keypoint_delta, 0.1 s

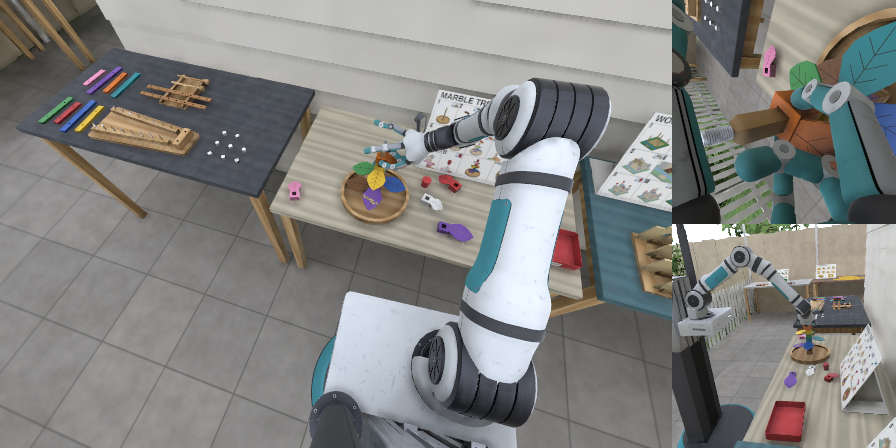R 159 695 637, -75 62 24, 30 64 -71, 85, tips 0 -106 138, 23 -8 148, -12 -17 93, -15 19 148, -97 -32 140. Camera 1649, 0 88 48, 100 0 0

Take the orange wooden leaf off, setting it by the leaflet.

R500456500504509490495491511t500500500i486508493m500500500r512488492l500500500
